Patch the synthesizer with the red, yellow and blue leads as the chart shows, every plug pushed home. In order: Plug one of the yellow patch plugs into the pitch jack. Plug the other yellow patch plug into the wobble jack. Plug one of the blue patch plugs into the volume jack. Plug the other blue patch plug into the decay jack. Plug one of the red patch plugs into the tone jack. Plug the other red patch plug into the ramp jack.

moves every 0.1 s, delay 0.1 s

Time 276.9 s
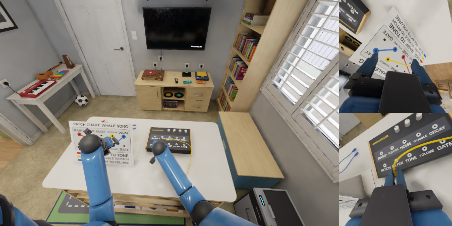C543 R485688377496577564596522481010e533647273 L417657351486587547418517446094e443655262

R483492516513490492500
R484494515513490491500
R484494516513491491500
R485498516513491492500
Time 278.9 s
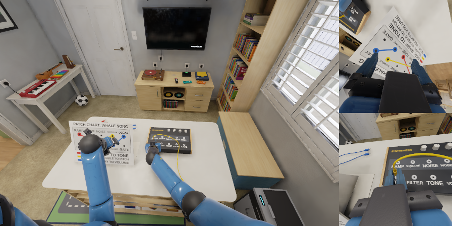C543 R473696390491552585599500511010e524640280 L417657351486587547418517446094e443655262

R500507499
R500506499
R500506500
R500505500
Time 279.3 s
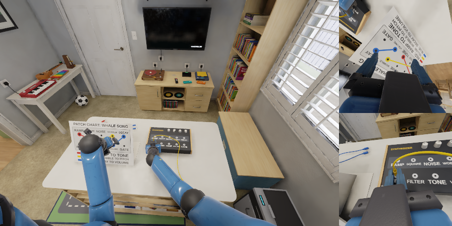C543 R472699391491551586599500511011e523639282 L417657351486587548418517446094e443655263

hold
hold
hold
R501506500
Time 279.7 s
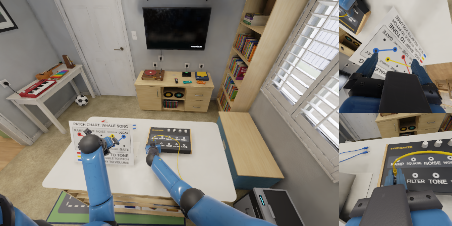C543 R472700391491551585599500510010e523639282 L417657351486587547418517446094e443655262

R501510500
R501513500498500500500
R501514500496500499500
R501512501493500499500
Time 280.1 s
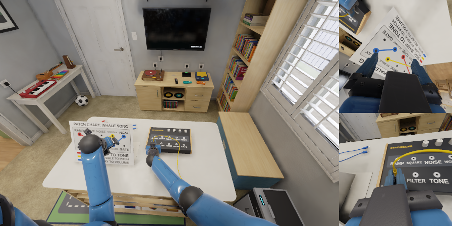C543 R472702392491551586599500511011e522638284 L417657351486587548418517446094e443655263

R501509501492500499500
R501505501
R501501500498500500500
R501500500500500500500
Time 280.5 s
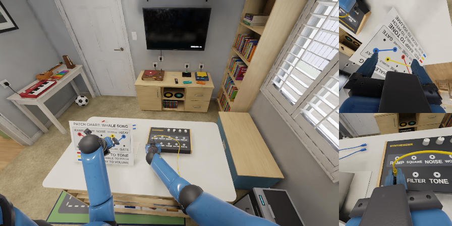C543 R472701391491556582599500511010e522637285 L417657351486587548418517446094e443655263

hold
hold
R500500501500500500519
hold
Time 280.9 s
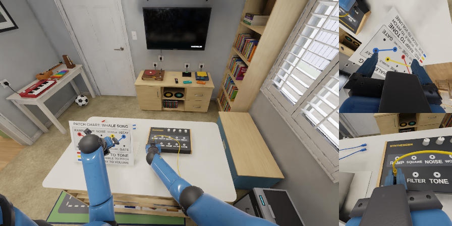C543 R472701391491556583599500511010e522638284 L417657351486587547418517446094e443655263

hold
hold
hold
hold
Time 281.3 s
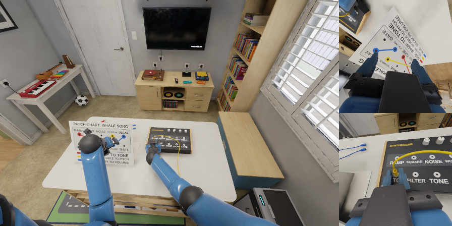C543 R472702391491556583599500511020e522637284 L417657351486587547418517446094e443655262

hold
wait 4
R500499499
hold
hold
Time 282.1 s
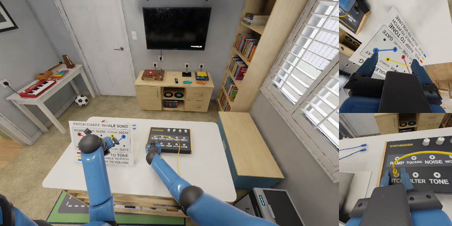C543 R472701391491556583599500511029e522637284 L417657351486587547418517446094e443655262

R500500500
R500499498 L501500500500499500460
R501496489 L505503500499496498460
R503491479 L510506499499492497460
R505480472500501501500 L515508498499488496500
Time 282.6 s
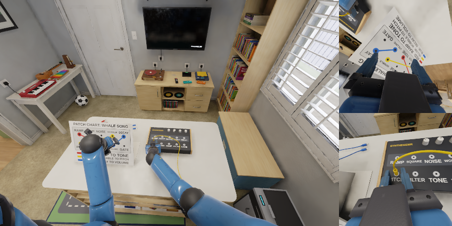C543 R473701389491556583599500511029e524640281 L418658351486587547420517443094e444655262

R508468470 L520510497498485494460
R515462476499503502500 L521512497498483494460
R522460484498505504500 L521513498498483494471
R530462490498506505500 L522514499497483494500
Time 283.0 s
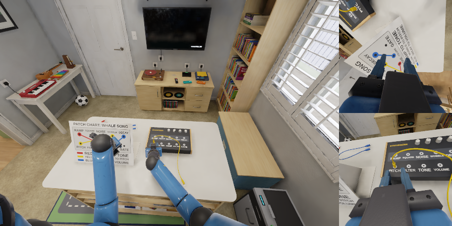C543 R476688377492556582600502508029e532649268 L426662350483590541436522427044e446655261

R536466493497506504500 L522514499497483494500
R540469494497506504500 L522513499498483494500
R542471494497506504500 L522512498498482494500
R543472493497506503500 L522512497498482494500
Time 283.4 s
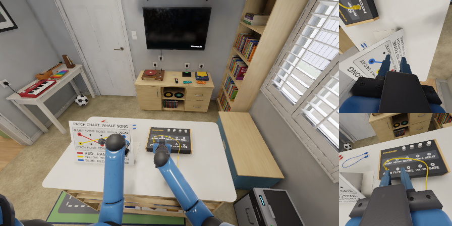C543 R491673372494559580600510500029e540652261 L436668349482593533459523412030e448655261

R543472493497506503500 L522512497498483494500
R544473494496506503500 L522513498498483494500
R544474495496505504500 L522513499498482495500
R544474495497505504500 L522513499498482495500
